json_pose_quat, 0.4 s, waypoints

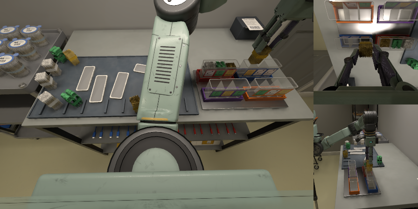R 610 -392 166, 0 0 -100, -1 100 0, 38. Base. Head -1 60. Camera 223 -1 433, 50 -1 -87, -2 -100 0
{"arm": {"position": [0.610, -0.392, 0.166], "rotation": [0.000, -0.003, 1.000, 0.001], "gripper": 0.038}, "base": [0.000, 0.000, 0.000], "head": [-0.019, 1.046]}

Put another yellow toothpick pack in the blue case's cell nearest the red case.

{"arm": {"position": [0.610, -0.392, 0.136], "rotation": [0.002, -0.004, 1.000, 0.002], "gripper": 0.036}, "head": [-0.022, 1.044]}
